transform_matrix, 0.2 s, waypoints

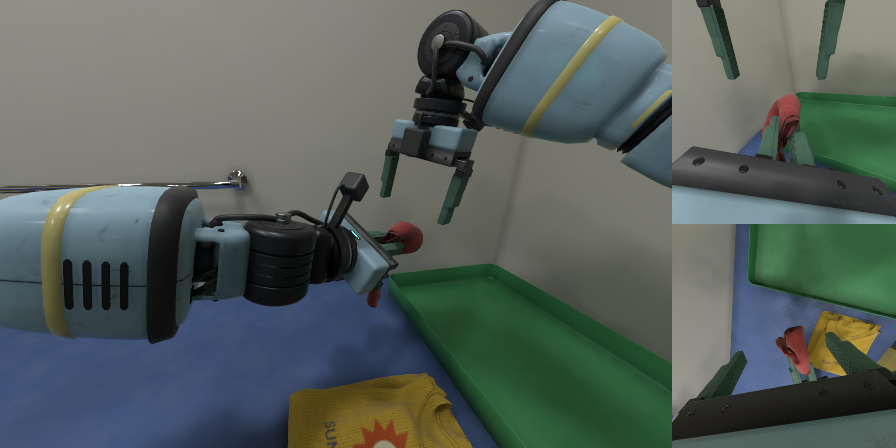R 637 -195 285, 15 10 -98, -86 -47 -18, 110. L 608 -150 224, 58 -79 -21, -78 -46 -42, 14. Base. Head -8 18. Camera 266 -13 374, 94 -13 -31, -14 -99 0
right matrix: 0.483 -0.862 0.151 0.637 -0.875 -0.474 0.097 -0.195 -0.012 -0.179 -0.984 0.285; gripper: 0.110
left matrix: -0.236 -0.782 0.577 0.608 -0.405 -0.461 -0.790 -0.150 0.883 -0.420 -0.208 0.224; gripper: 0.014
base: 0.000 0.000 0.000
head: -0.140 0.315

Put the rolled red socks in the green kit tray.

right matrix: 0.483 -0.862 0.151 0.637 -0.875 -0.474 0.097 -0.194 -0.012 -0.179 -0.984 0.284; gripper: 0.109
left matrix: -0.550 -0.613 0.566 0.609 -0.544 -0.251 -0.801 -0.149 0.633 -0.749 -0.195 0.218; gripper: 0.008
head: -0.139 0.323
